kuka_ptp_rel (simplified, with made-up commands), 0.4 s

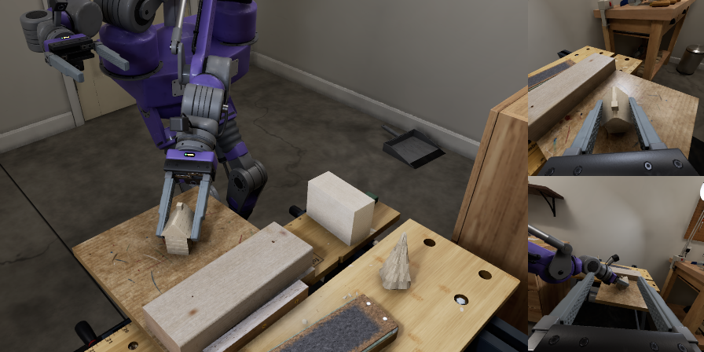R joints 70 14 165 94 73 84, 277 -407 225, 100 6 -7, 6 -100 7, 80. L joints -44 62 116 5 25 167, 570 -458 56, 55 -66 -51, -77 -64 -1, 45. Torso joints 281. Camera 1082 -733 567, -61 54 -58, 67 74 -1

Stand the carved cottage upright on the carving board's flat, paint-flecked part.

L: GRIP(79.7)
